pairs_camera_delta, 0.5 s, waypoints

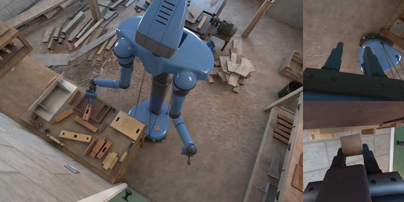R -575 42 1623, -16 99 -7, 98 16 8, 40. L 294 460 1528, -5 40 92, -96 -27 6, 45. Base. Camera 2443, 5 -39 -92

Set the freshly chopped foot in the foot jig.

R: position x=-39 y=-87 z=+39 rotation rx=+5.8 ry=+12.8 rz=+14.9 grip=-40 | L: position x=+0 y=+0 z=+0 | base forward=+0 left=+0 turn_left=+0.0
